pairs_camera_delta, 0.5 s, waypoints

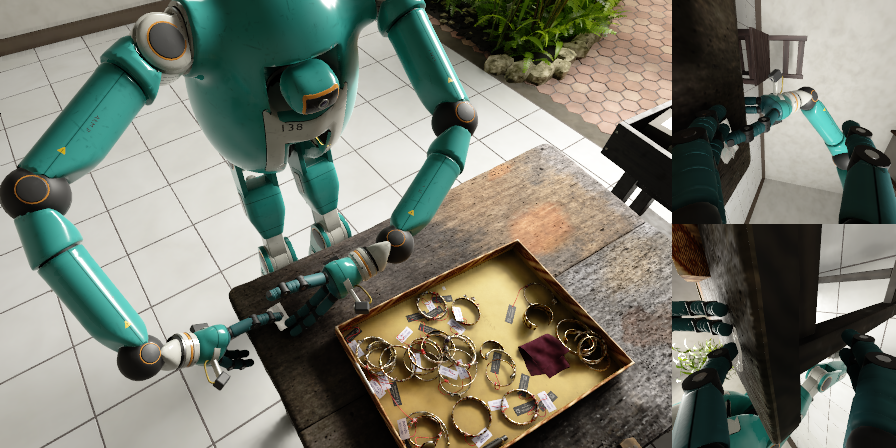R -151 225 889, 69 5 72, -51 74 44, 115, tips 0 -61 149, 12 71 147, -12 71 146. L -89 155 799, -85 50 -17, -15 -54 -82, 126, tips 0 75 146, 12 -71 147, -12 -71 148. Camera 1603, 0 -62 -78

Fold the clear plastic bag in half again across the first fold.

R: position x=-32 y=+7 z=-22 rotation rx=-0.1 ry=-0.1 rz=+0.1 grip=+11 thumb thumb_x=+0 thumb_y=-11 thumb_z=-4 index index_x=+0 index_y=+0 index_z=+0 middle middle_x=+0 middle_y=+0 middle_z=+1 | L: position x=+0 y=+1 z=+1 rotation rx=+0.0 ry=+0.1 rz=-0.1 thumb thumb_x=+0 thumb_y=+0 thumb_z=+0 index index_x=+0 index_y=-5 index_z=-2 middle middle_x=+0 middle_y=-8 middle_z=-3
